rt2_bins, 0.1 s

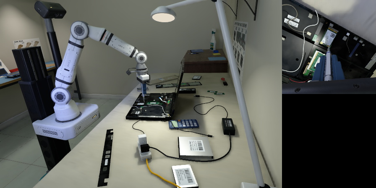R 504 241 92, 0 0 -100, -68 74 0, 11. Base. Camera 962 -798 505, -39 85 -35, 92 39 -9

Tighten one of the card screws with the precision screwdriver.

0 127 129 130 128 128 134 254 128 128 128
